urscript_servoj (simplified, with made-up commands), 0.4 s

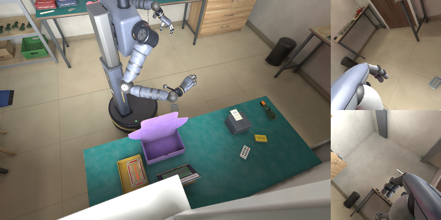R joints -42 7 58 113 129 -55 -94, 280 -472 892, 82 7 -57, 56 15 82, 39, tips 15 20 125, 24 73 125, 7 74 126, -10 40 66, -22 40 60. L joints 56 49 -65 120 60 -64 17, 470 102 902, 0 0 -100, -65 76 0, 70, tips 15 -5 124, 24 -90 126, 6 -90 125, -10 -40 66, -21 -39 59. Torso joints 674. Base. Camera -408 -990 1784, 36 41 -84, 80 -59 6
right: servoj([-0.7279, 0.1182, 1.0140, 1.9709, 2.2491, -0.9662, -1.6418])
right: rq_move(152)
right: set_thumb([0.015, 0.020, 0.125])
right: set_index([0.024, 0.073, 0.125])
right: set_middle([0.007, 0.074, 0.126])
right: set_ring([-0.010, 0.040, 0.066])
right: set_little([-0.022, 0.040, 0.060])
left: servoj([0.9827, 0.8502, -1.1323, 2.1014, 1.0468, -1.1189, 0.3024])
left: rq_move(69)
left: set_thumb([0.015, -0.005, 0.124])
left: set_index([0.024, -0.090, 0.126])
left: set_middle([0.006, -0.090, 0.125])
left: set_ring([-0.010, -0.040, 0.066])
left: set_little([-0.021, -0.039, 0.059])
set_torso([0.674])
set_base([0.000, 0.000, 0.0000])

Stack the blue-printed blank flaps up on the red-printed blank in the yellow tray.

right: servoj([-0.7288, 0.1180, 1.0172, 1.9686, 2.2518, -0.9696, -1.6428])
right: set_little([-0.021, 0.040, 0.060])
left: servoj([0.9843, 0.8471, -1.1326, 2.1014, 1.0455, -1.1223, 0.3045])
left: rq_move(70)
left: set_thumb([0.015, -0.004, 0.124])
left: set_index([0.024, -0.089, 0.126])
left: set_little([-0.021, -0.039, 0.060])
set_base([-0.004, 0.000, 0.1065])
